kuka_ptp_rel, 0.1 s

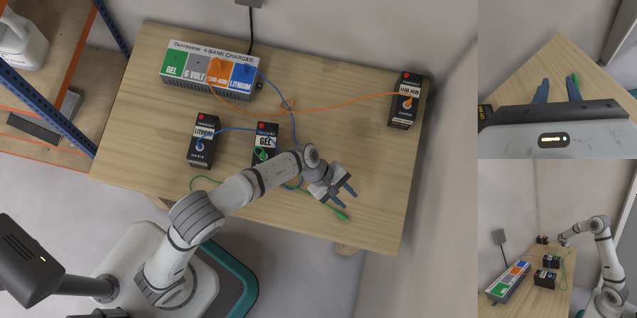R joints 15 23 107 -59 49 -50, 560 -284 89, 9 -69 -72, -95 16 -27, 34. Torso joints 369. Base. Camera 188 -281 1538, 19 21 -96, 61 -79 -6

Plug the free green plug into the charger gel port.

PTP_REL {A1 0.21, A2 1.02, A3 0.52, A4 -0.30, A5 0.66, A6 -3.32}
